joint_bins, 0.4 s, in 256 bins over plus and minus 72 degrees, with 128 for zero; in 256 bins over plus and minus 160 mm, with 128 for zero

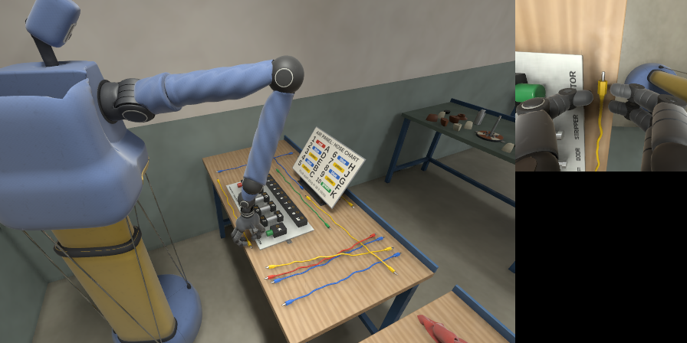R joints 38 109 -137 124 8 -20 -35, -69 -633 869, -1 0 -100, -33 94 1, 24, tips 0 -24 158, 15 23 160, -15 23 160. Torso joints 924. Base. Camera -900 -653 1847, 82 -3 -57, -5 -100 -2

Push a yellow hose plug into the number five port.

121 122 130 126 134 128 130 41 128 128 128 128 128 128 128 128 128 128 128 128 128
